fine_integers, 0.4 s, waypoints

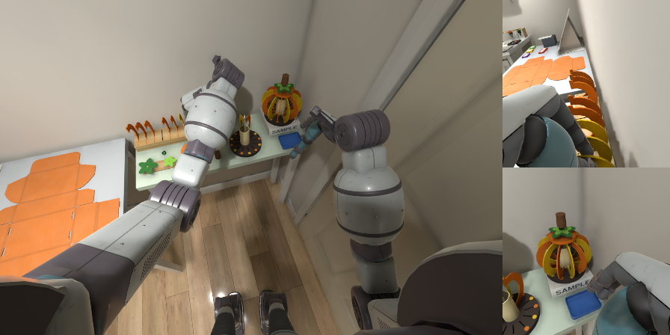R 537 -196 211, 12 46 -88, 88 -46 -12, 119, tips 21 -14 152, 30 130 154, 6 130 155. L 770 186 127, 31 18 -93, 38 -92 -5, 0, tips 21 -46 154, 24 -70 156, 9 -54 93. Base. Camera 115 -4 758, 51 -3 -86, -6 -100 0
53707,-19586,21133,-23757,-13848,-4948,11900,2129,-1356,15191,2995,12958,15361,574,13025,15452,76973,18597,12705,-29221,-5669,-5151,0,2107,-4600,15355,2427,-6970,15560,883,-5395,9277,0,0,0

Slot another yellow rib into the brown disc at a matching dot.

53709,-19588,21140,-23757,-13849,-4950,11900,2124,-1353,15192,2996,12954,15362,572,13022,15453,76970,18595,13339,-29220,-5673,-5142,0,2205,-5873,14971,2659,-5510,15082,883,-5395,8877,7,11,0
